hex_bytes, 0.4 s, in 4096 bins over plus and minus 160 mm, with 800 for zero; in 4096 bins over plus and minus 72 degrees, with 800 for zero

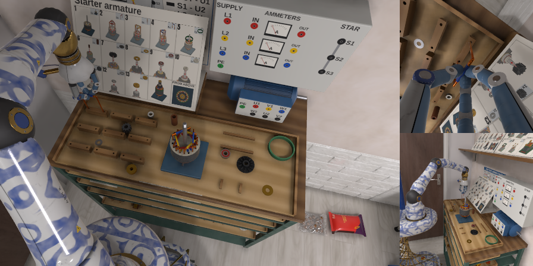R -323 672 509, -1 100 0, 21 0 98, 0, tips 0 -13 145, 5 2 147, -5 1 146. Base. Camera 797, 4 87 48, 100 -4 0

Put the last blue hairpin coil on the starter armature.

64F65D5458097FC83EF29800800800800800800800800800800800800
